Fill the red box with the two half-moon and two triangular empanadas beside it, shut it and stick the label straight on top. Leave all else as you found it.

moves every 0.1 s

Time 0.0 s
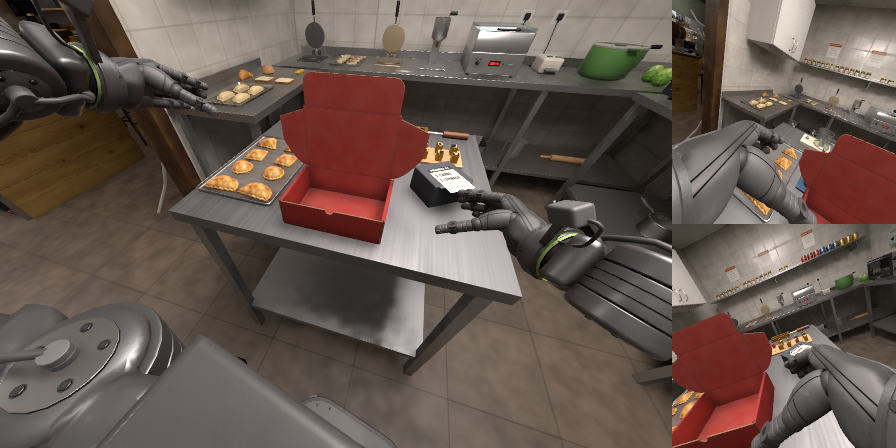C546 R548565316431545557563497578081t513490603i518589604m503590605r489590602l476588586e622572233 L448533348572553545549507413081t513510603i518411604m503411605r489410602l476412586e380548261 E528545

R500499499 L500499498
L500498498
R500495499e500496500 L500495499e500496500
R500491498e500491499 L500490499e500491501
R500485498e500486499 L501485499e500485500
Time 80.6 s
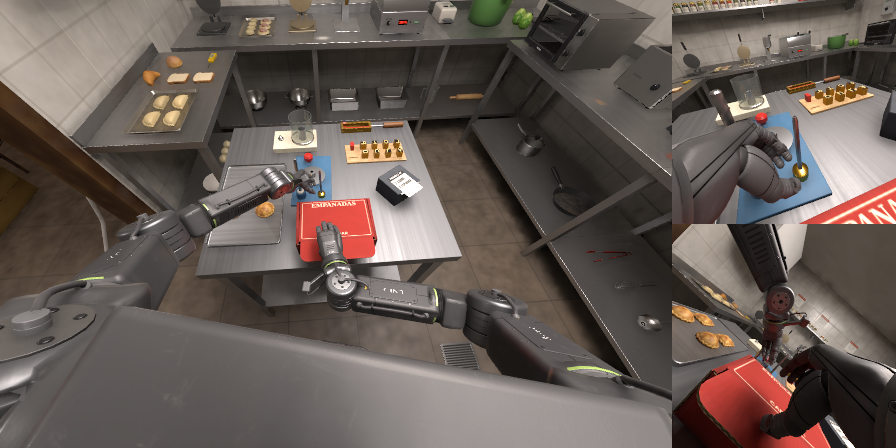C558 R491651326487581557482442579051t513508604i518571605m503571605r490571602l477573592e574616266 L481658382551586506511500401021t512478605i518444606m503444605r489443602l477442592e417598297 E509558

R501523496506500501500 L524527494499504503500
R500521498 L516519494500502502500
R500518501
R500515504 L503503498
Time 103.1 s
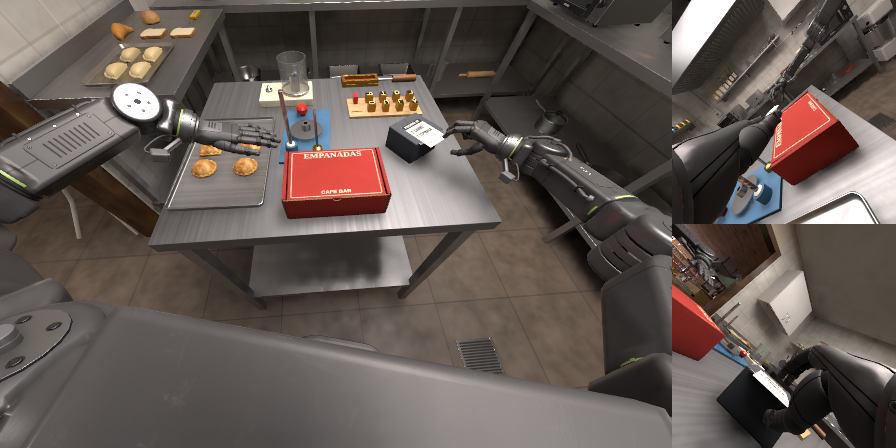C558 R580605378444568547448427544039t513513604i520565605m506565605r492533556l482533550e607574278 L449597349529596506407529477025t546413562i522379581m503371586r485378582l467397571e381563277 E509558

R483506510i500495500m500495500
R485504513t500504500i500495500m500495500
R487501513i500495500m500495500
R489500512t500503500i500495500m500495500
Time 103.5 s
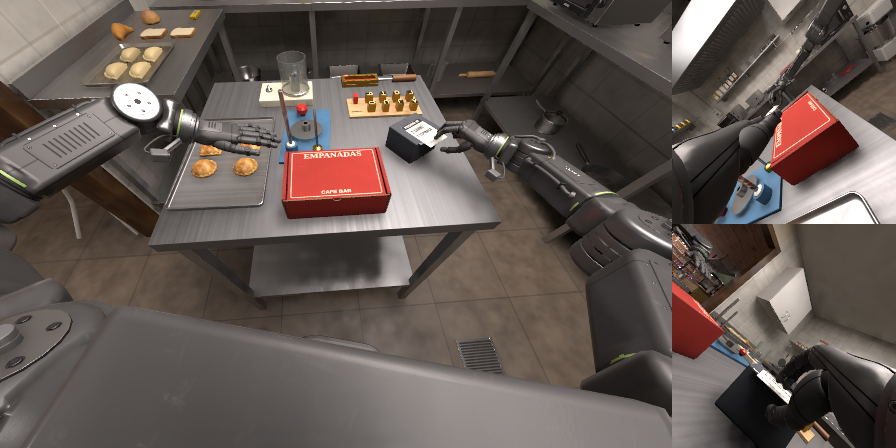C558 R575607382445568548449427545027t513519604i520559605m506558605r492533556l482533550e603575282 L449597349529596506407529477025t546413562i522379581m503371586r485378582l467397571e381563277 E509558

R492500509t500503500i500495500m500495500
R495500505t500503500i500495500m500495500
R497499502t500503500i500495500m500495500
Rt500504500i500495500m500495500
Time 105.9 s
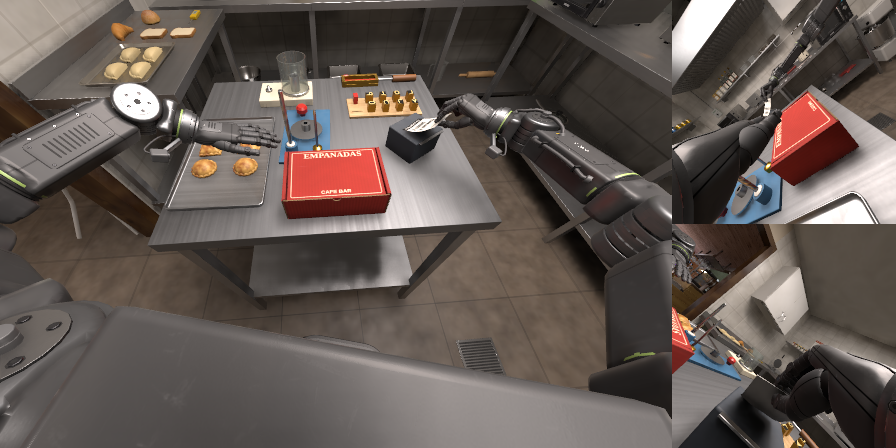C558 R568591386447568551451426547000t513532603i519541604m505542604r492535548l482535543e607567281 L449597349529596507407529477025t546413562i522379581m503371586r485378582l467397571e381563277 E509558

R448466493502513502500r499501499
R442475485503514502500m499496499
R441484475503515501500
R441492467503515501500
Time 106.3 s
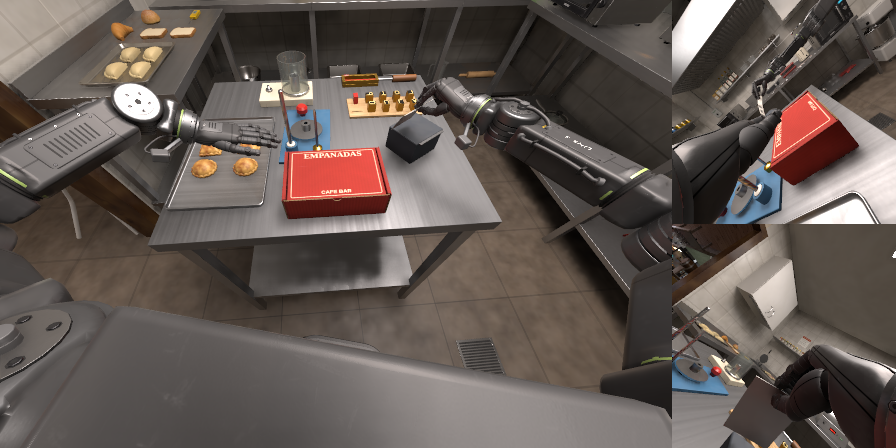C558 R550582382455565561460424552000t513532603i520540605m505541604r491536547l482535543e611565277 L449597349529596506407529477025t546413562i522379581m503371586r485378582l467397571e382563277 E509558

R442498463503515502500t501509497i498495498r500501499
R442501461503514502500
R443501462503514502500
R444501462502514502500
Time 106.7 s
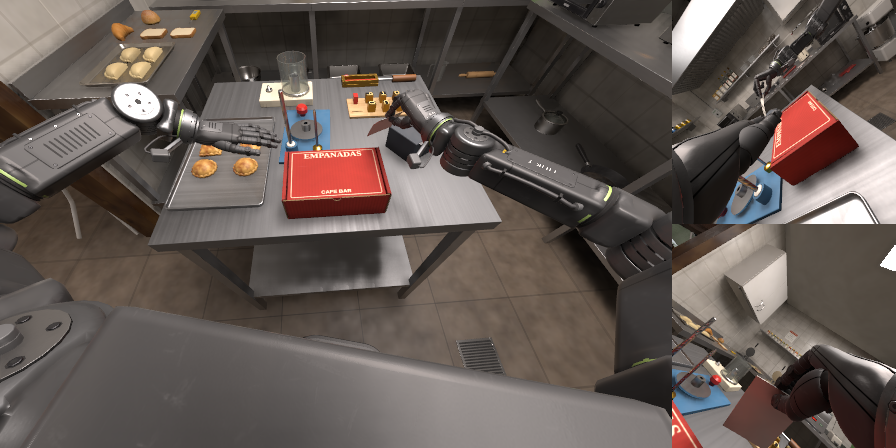C558 R533581372464563569469422555000t512532603i519540605m505541605r491536547l482535543e609571277 L449597349529596506407529477025t546413562i522379581m503371586r485378582l467397571e382563277 E509558

R444501461502514502500e471522520
R444501461502514502500e463522524
R443502461503514501500e454523527
R443502462503514501500e444528527
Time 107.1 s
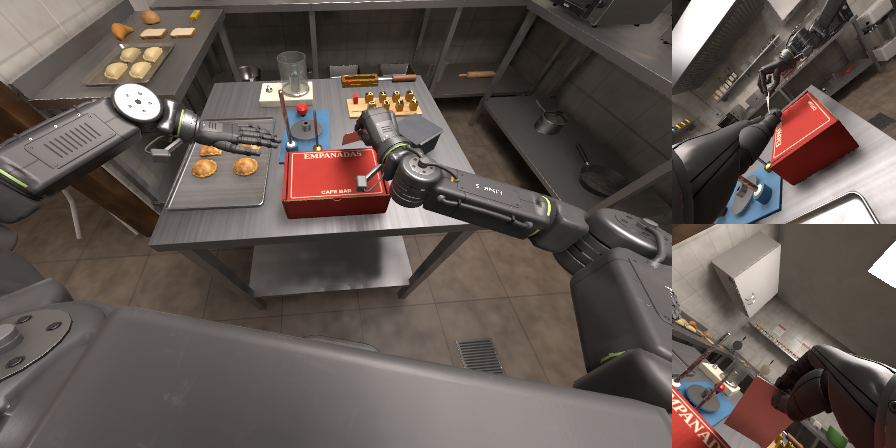C558 R512582358475560576481420557000t512532603i519540605m505541605r491536547l482535543e598579285 L449597349529596506407529477025t546413562i522379581m503371586r485378582l467397571e382563277 E509558

R454501468502512501500e448528520
R472500479501508501500e466521510
hold
hold
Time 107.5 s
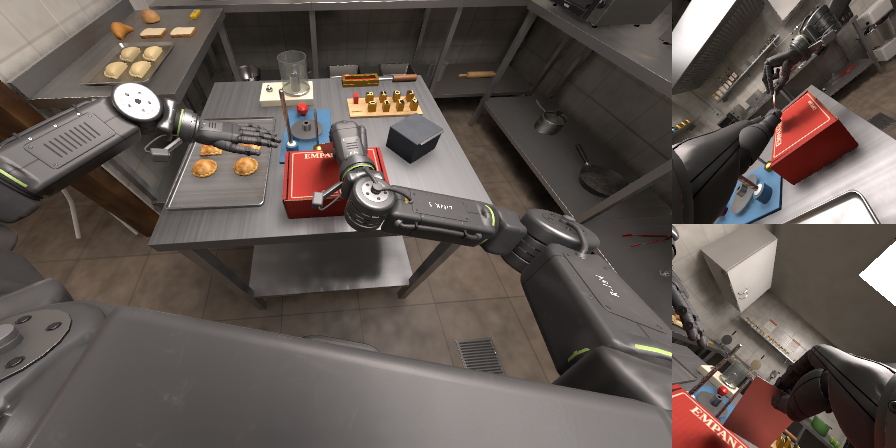C558 R500582350483559579488419558000t512532603i519540605m505541605r491536547l482535543e586586289 L449597349529596507407529477025t546413562i522379581m503371586r485378582l467397571e382563277 E509558

hold
Rt500509497
hold
hold
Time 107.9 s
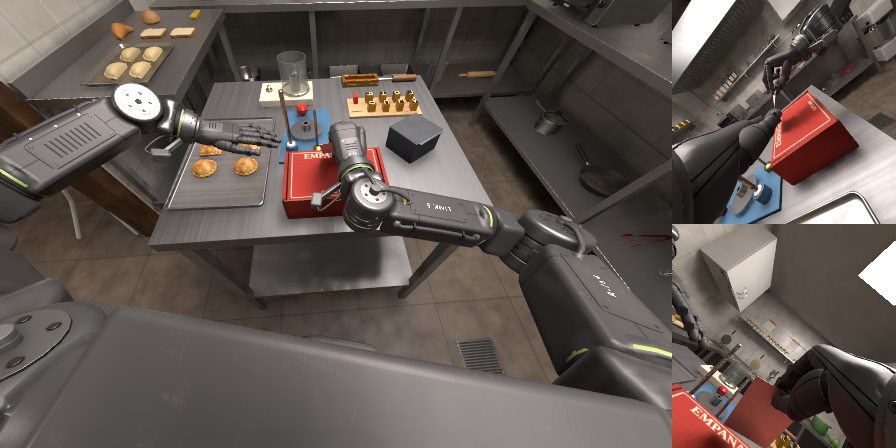C558 R500582350483559579488419558000t512532603i519540605m505541605r491536547l482535543e585586289 L449597349529596506407529477025t546413562i522379581m503371586r485378582l467397571e382563277 E509558

hold
R502499499
hold
hold
hold
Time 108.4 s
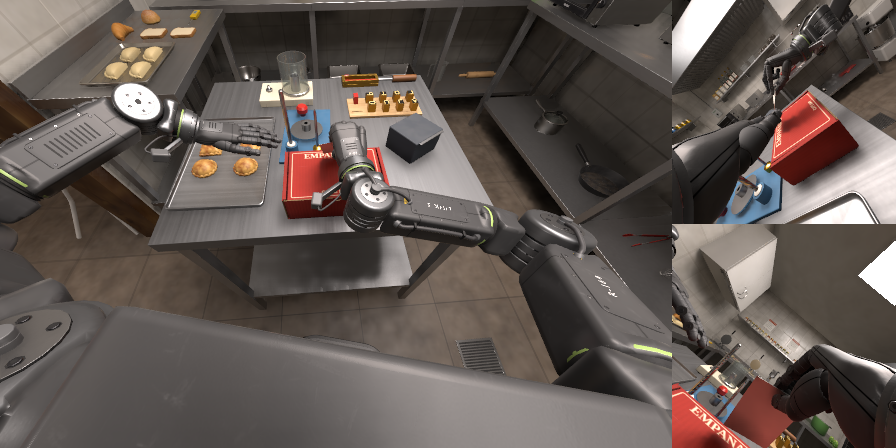C558 R500582350483559579488419558000t512532603i519540605m505541605r491536547l482535543e585586289 L449597349529596506407529477025t546413562i522379581m503371586r485378582l467397571e382563277 E509558

R501505499 L509502500
R500511499e498512494 L517505501
R500515497501500500500e497518491 L524508502
R501514493e497521489 L526508503501500501500
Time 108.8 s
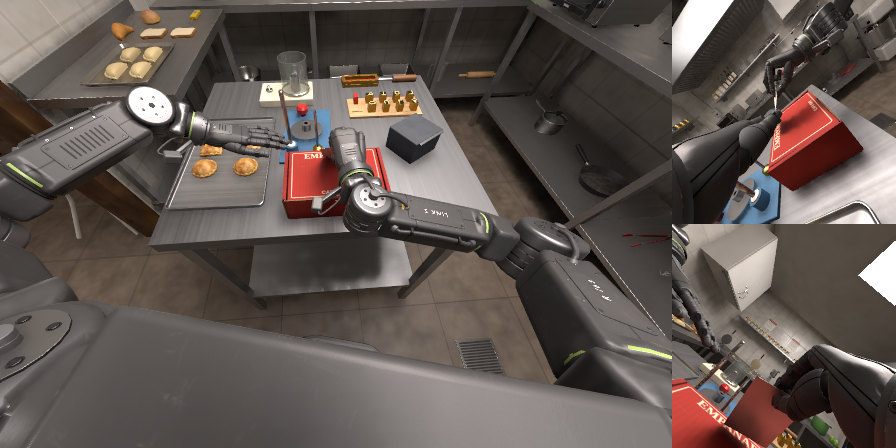C558 R500585350483559579488419558000t512532603i519540605m505541605r491536547l482535543e585589288 L453599350529596506407529477025t546413562i522379581m503371586r485378582l467397571e383564279 E509558

R501515488502500500500e498525485 L526509503
R501516485503500501500e498529481 L526509502
R501518483504500501500e497532476 L527509502
R501521483505500501500e497532474 L528509502
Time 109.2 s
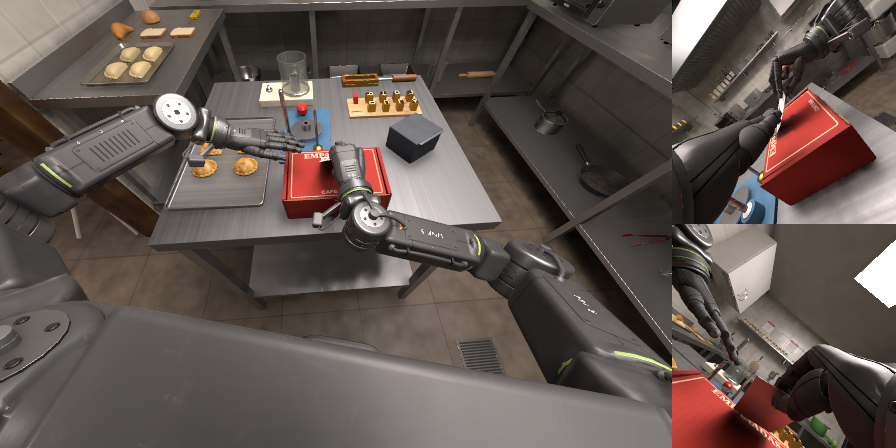C558 R500591345483556581489417555000t512532603i519540605m505541605r491536547l482535543e584598282 L463602352528596507407529478025t546413562i522379581m503371586r485378582l467397571e386567284 E509558

R502523484505500501500e499527475 L529510502
R502524486505500501500 L530511502
R501523489504500501500t500508498 L531511502
R501521491503500501500 L532512502
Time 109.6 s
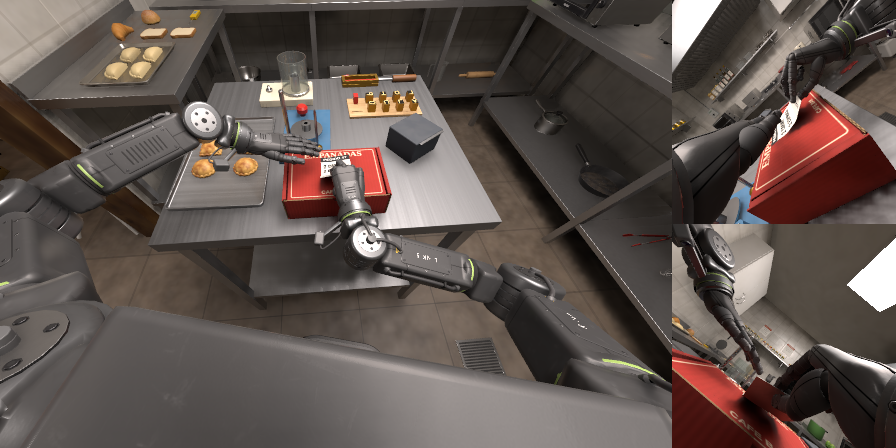C558 R500599341483551584490414550000t512532604i519540605m505541605r491536547l482535543e584606274 L472606353528596507407529478025t546413562i522379581m503371586r485378582l467397571e390570289 E509558

R500515494 L532512502
R501507497502500500500 L531513501
R501502499501500500500t500509497i499494497m500495498 L522516500
R501500499 L512521499e508507506
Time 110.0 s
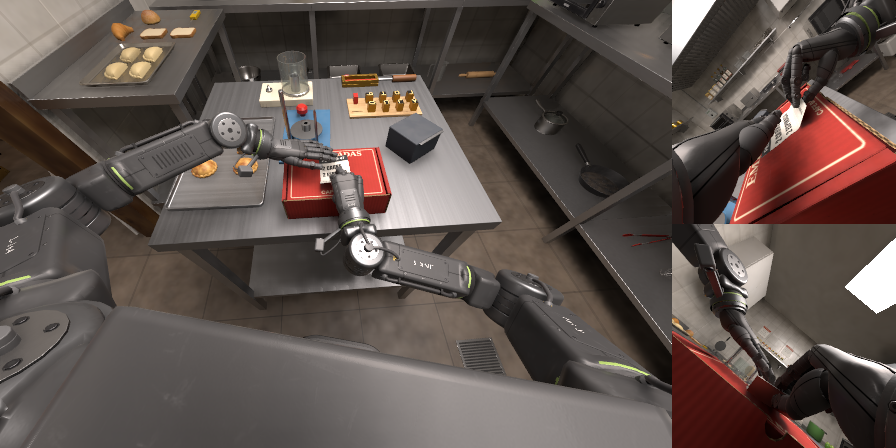C558 R500602341482550585490413549000t512532604i519540605m505541605r491536547l482535543e584608272 L481612354528596507407529478025t546413562i522379581m503371586r485378582l467397571e396573294 E509558

L504522499
L501521499
L501518499
L501516499m500500499r500500499
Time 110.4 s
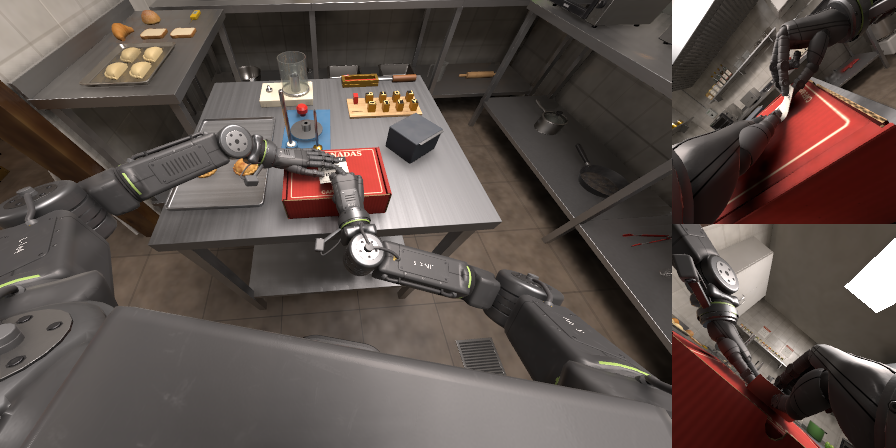C558 R500602341482550585490413549000t512531604i520540605m505541605r491536547l482535543e584608272 L482618354529595508407530478028t546413562i522378579m504368582r485376579l467397571e397575294 E509558

L501513499r500501501
Li500503504m500503504r500503503l500501501
Lt502501501i500503504m500506508r500503504l500501501
Lt502501501m500507509l500501501
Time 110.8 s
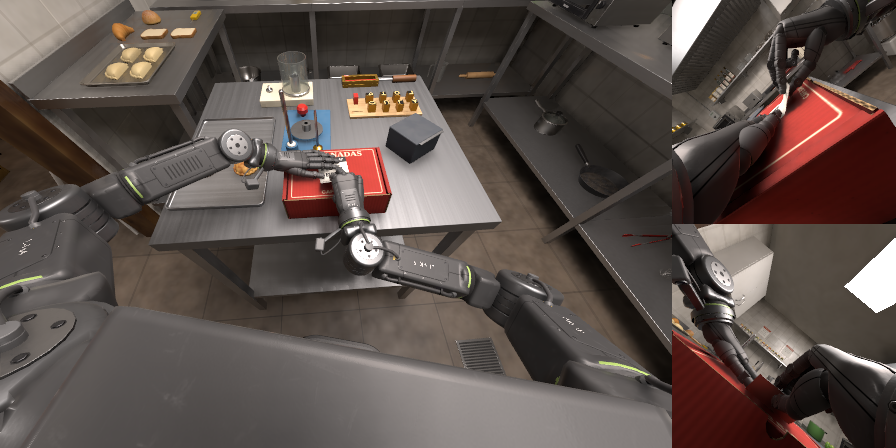C558 R500602341482550585490413549000t512531604i520540605m505540605r491536547l482535543e584608273 L482619354531595509408532478029t546413562i522376577m504366579r485374576l467396570e397577294 E509558

Li500506507r500504505
Lt501501501r500505506l500501502
Rt500505498i499497499m500498499 Lt499500501i500506507r500505507
R501497499t500501500i500499500m500499500 Lm500507509r500506507
R501496499t500499500i500501500m500501500 Li500506507m500508510r500507508l500502503
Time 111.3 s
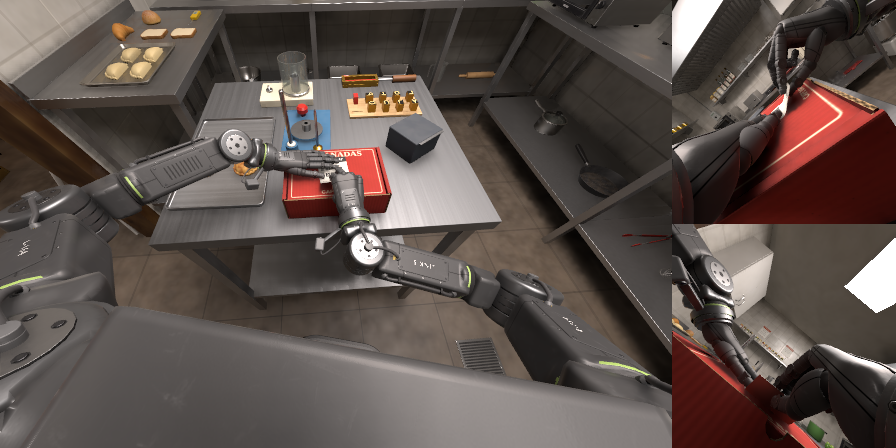C558 R500602341482550585490413549000t512530604i520541605m505540605r491536547l482535543e584608273 L482619354532594509408533478028t546413562i522377578m504367581r485375578l467396570e397577294 E509558

R501495498t500499500i500502500m500502500 Lm500509510r500507509
R501496497t500499500i500504500m500503500 Li501507508m500511512r500508509
R501496496t500499499m500504500 Lm499512512r500509510l499502502
R501496495t501495499i500510500m500511500r500498502l500498502 Li500507508m499511512r500508509
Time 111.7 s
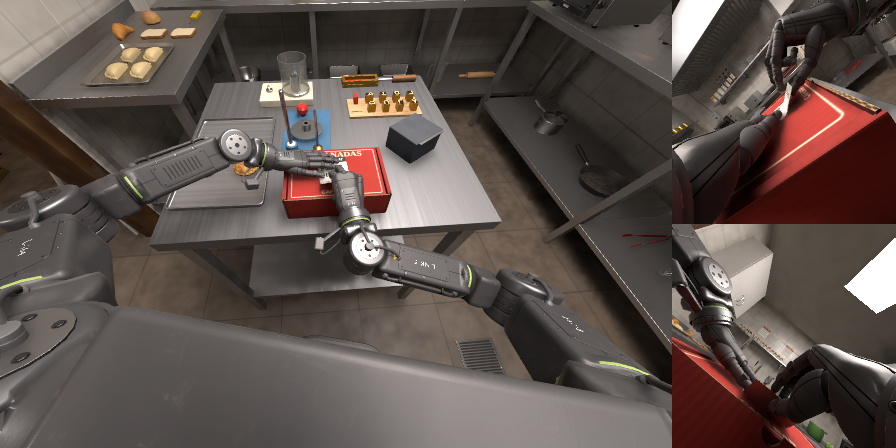C558 R500601341482550585490413549007t512525605i520544605m505544605r491536547l482535543e584608273 L482618354532594510408533478027t546413563i523378579m504369582r485376580l466397572e397577294 E509558

R501496493t501496499r500499502l500499502 Li500508508r500509509l500504504
R501496492t501497499r500498505l501498504 Lt501500500i500508509m499511511l500502502
R501497490t501500499i500503501r500499503 Lm499512512r499509509l500501501
R501498488t501502499i500502501l500500502 Lm499512512r499510510
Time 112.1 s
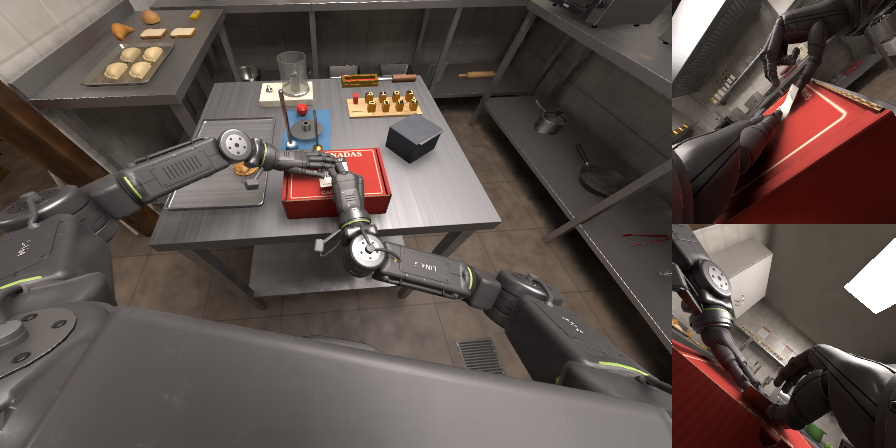C558 R500600339483550585490413549022t512519605i520552605m505553605r491534551l482533547e584608272 L482618354532594510408534479026t547413563i524379580m505370583r486377581l467398573e396577293 E509558

R501498487t501503498r500500502l500500501 Li499508509l499500500
R501498485t502504499l500500501e500508490 Lm498512512
R501497481t502505499l500500501e499511486 Li497508508m497512512
R501496480r500500502l500500501 Li497507507m496513513r497510510l500500499
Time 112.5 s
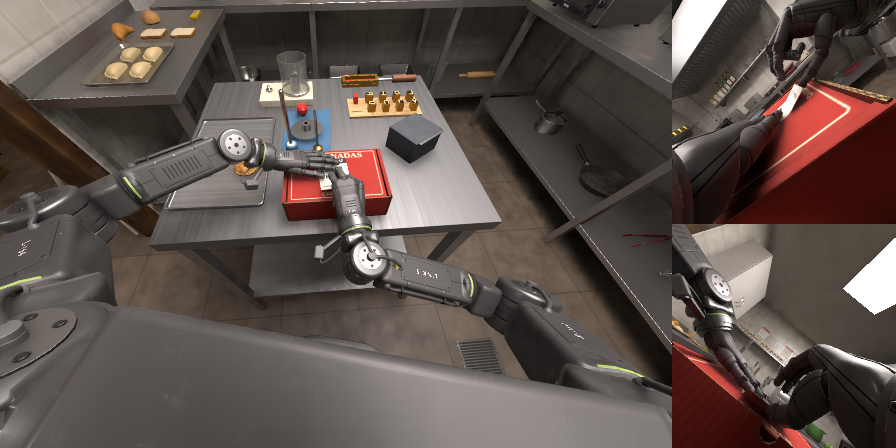C558 R500600335482549585490413548019t513522604i520553606m505553605r491534553l481533548e584610270 L483618354533594510408534480026t547413563i524379581m506370584r487378581l466398573e396577294 E509558

R502497485l501500501 Li496507507m495513513
Rt500502500r500500502l501500501 Li497508508m496513513r498510510l501499499
Rt499502501
Rl500500501
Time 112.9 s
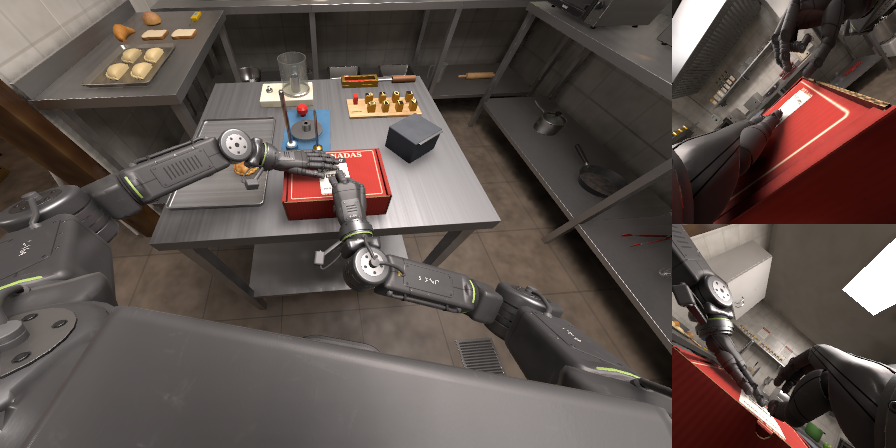C558 R501599333482550585490413549016t513524604i520553606m505553605r491534555l482533549e584612269 L483618355533594510408534479026t547413563i523379581m504370585r485378582l467397571e397577295 E509558

hold
Rt500501500 Li497508508
hold
R500501503
Lm497513512
R500501503 Lr499509509
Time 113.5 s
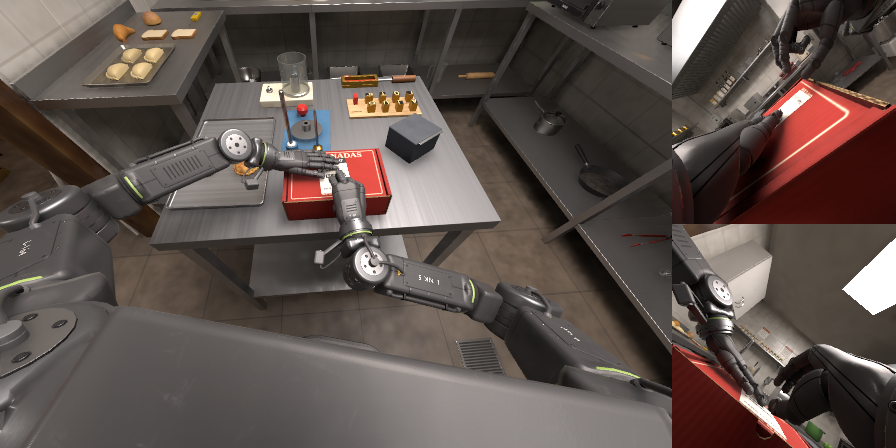C558 R501599333482550585490413549015t512525605i520553606m505553605r491534555l482533550e584612269 L483618355533594510408534480025t547413563i523380581m504371585r485378582l467397572e397577295 E509558

Lm496514512
Lm496514513
Lr499509508
hold
R502500501t500498500i500502500m500502500 L498510501
R517493500t500492500i500508500m500508500 L498504501m496515513
R535485498499499499500t500487500i500513500m500513500 L498496501
